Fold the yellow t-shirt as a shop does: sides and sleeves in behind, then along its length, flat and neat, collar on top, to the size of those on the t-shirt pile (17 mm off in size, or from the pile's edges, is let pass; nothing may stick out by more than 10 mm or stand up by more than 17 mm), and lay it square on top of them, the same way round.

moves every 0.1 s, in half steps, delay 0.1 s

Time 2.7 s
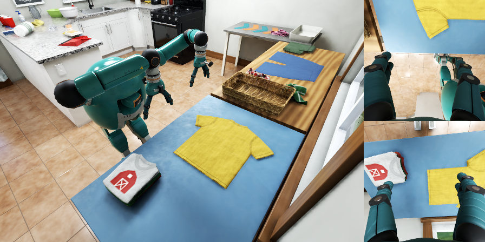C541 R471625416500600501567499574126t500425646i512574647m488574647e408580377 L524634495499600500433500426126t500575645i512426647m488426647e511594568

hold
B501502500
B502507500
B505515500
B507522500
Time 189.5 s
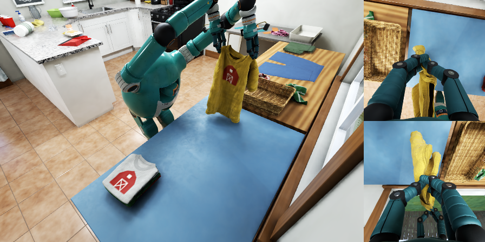C541 R550591495527594480559500581000t500496646i512499645m488504648e481559459 L585590470527594481441500419000t500503645i512501646m488494648e567567550

R483536487504502505500 L481536483504502505500
R479536484504502505500 L479536481504504505500
R479538481504502505500 L477536477504502505500
R479538479505502504500 L475538476502502504500
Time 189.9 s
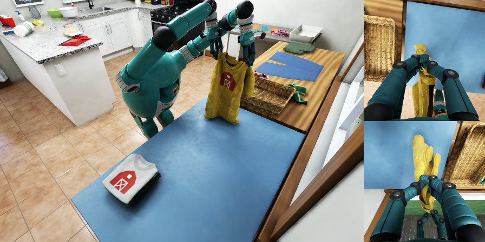C541 R546598492523596482560500580000t500496646i512499645m488504648e481561451 L581598466523596482440500420000t500503645i512501646m488494647e568569547

R477538475504502505500e490506457 L475538473502502504500
R473540472504502505500e486504456 L475538471504502505500
R471540472504502505500 L472538468504502505500
R470540470504502505500 L470538467504502505500
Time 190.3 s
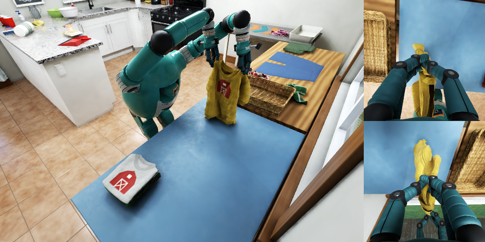C541 R540607486520597484561500579000t500496646i512499645m488504648e479562442 L575606460520597485439500421000t500503645i512501646m488494647e569571543

R470540467504502505500 L468540466504502505500
R468542466504502505500 L468540463504502505500e492502464
R467540464504500505500 L466540462
R465540463504500505500 L466540462502502504500
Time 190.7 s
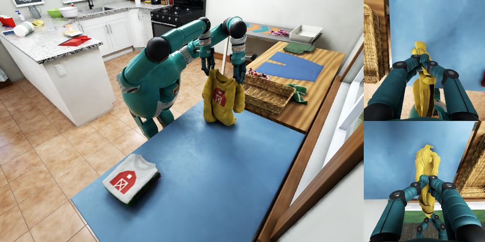C541 R534616479517598487562500578000t500496646i512499645m488504648e476565431 L568615452516598487438500422000t500503645i512501646m488494647e568572535

R465540463506502505500e477514452 L465540463504502505500
R465542463505502506500 L468540463504502505500
R467542464504502505500 L468540463504500505500
R468544466505500504500 L467544464505500504500
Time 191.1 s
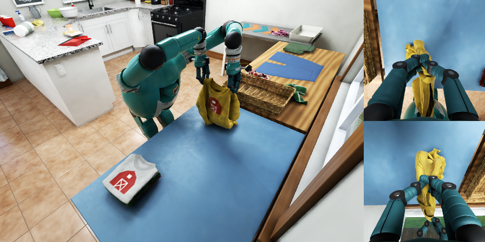C541 R526624471513599490563500578000t500496646i512499645m488504648e472569420 L561624444513599489437500422000t500503646i512501646m488494647e567574526

R468540466505500504500 L467542464505500504500
R466540466505500504500 L467542464503500502500
R467540467 L468540466503500502500
R469538468504500501500e467518464 L470538467504500501500
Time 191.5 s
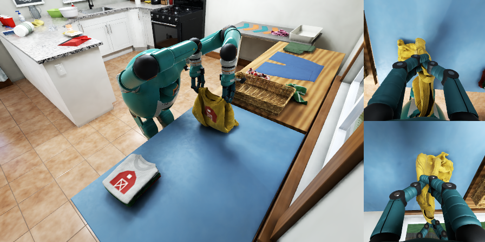C541 R519633464511599493563499578000t500496646i512499645m488504648e466574411 L554633437511599493437501422000t500503646i512501646m488494647e564577516

R472538468506500502500e466518466 L470538467504500501500
R470536470505500504500 L472536468503500502500
R470536470505500504500 L473536469505500504500
R473534472 L475534471
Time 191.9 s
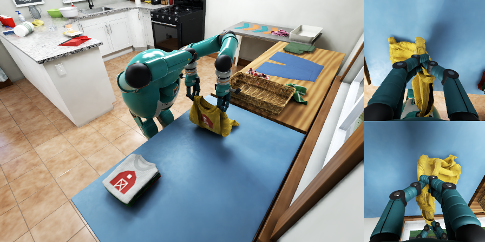C541 R513641457509599496563497577000t500496646i512499645m488504648e459578403 L547641430509600496437503422000t500503646i512501646m488494647e561581507

R473532472503500502500 L473532472504500501500
R475530476503500502500 L475530473
R477528477504500501500 L477528475503500502500
R479524479 L480526477
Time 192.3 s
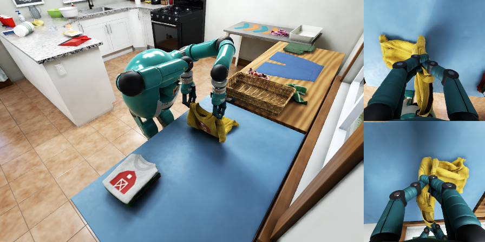C541 R508648451508600499563496577000t500496646i512499645m488504648e453583397 L542648424508600499437504422000t500503646i512501646m488494647e556586499

R482522481503500502500 L482524481502500501500
R489514489 L489514489
hold
hold
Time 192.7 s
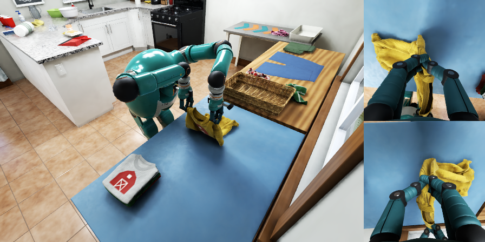C541 R504652448507600501563495577000t500496646i512499645m488504648e448587394 L539653421507600500437505422000t500503646i512501646m488494647e553589494

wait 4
L500500500
hold
hold
R502500501
R502500504 L502500504 B500498500
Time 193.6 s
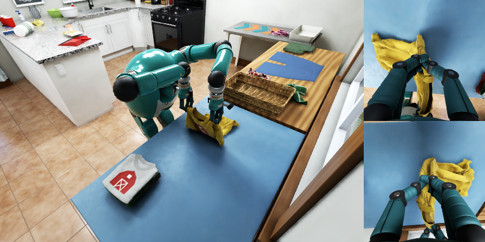C541 R504652448507600501563495577000t500496646i512499645m488504648e448587394 L539652421507600500437505422000t500503646i512501646m488494647e553589494

R504500505 L502500507 B501496500
R504500508 L503500510 B502495500
R506500512 L504500511 B503494500
R508500516 L509500514 B503492500
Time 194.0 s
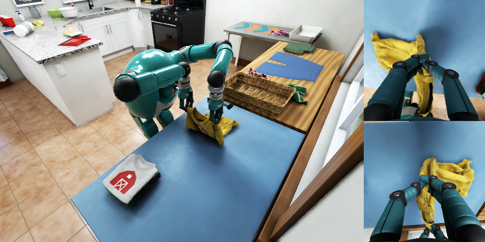C541 R504652448507600501563495577000t500496646i512499645m488504648e449587393 L538652421507600500437505422000t500503646i512501646m488494647e554589494

R508500519 L508500519 B503490500
R508500519e519490512 L507500520503500500500 B503489500
R509498522 L510500523e511488521 B504488500
R511500526 L511500526 B505488500
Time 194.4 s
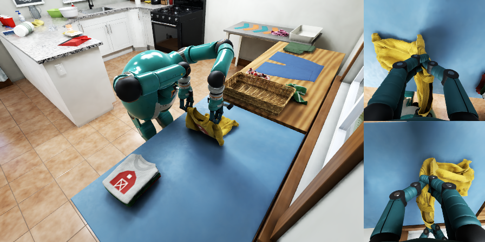C541 R504652448507600501563495577000t500496646i512499645m488504648e451586391 L538652421507600501437505422000t500503646i512501646m488494647e555588493

R512500527 L512500527 B505487500
R514500528 L511500529 B505486500
R512500527 L512500530 B505485500
R511500529 L512500530 B506484500
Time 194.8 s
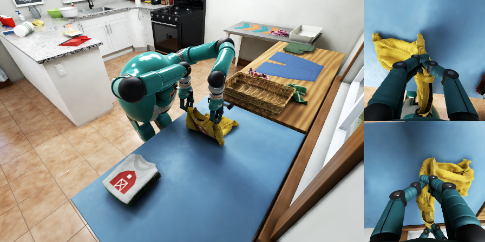C541 R505652449507600501563495577000t500496646i512499645m488504648e455584389 L539652421507600501437505422000t500503646i512501646m488494647e556585493

R512500530 L512502530 B506484500
R514500531 L512502530 B505484500
R514500531 L512500530 B505485500
R512498530e523488523 L511498531 B505485500
